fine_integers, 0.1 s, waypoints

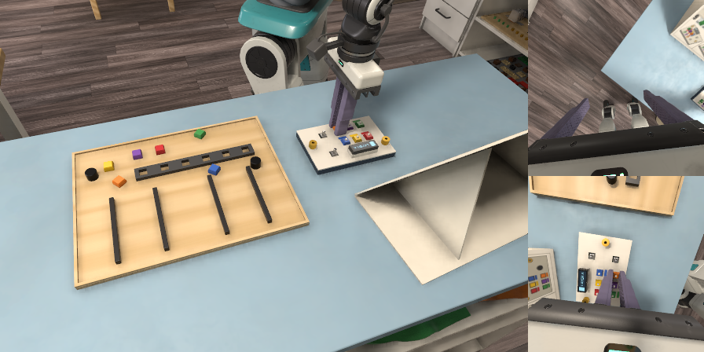R 252 -432 32, 0 0 -100, -68 73 0, 14. L 441 0 234, 0 0 -100, 0 -100 0, 128. Base. Camera 342 -1037 552, -25 60 -76, 91 41 3
25188,-43171,3164,-11490,29230,-16,1444,44072,-7,23390,31411,18,-1,12800,0,0,0

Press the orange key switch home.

25187,-43171,3076,-11502,29207,45,1824,44083,-28,23385,31414,18,-3,12800,-26,6,-3
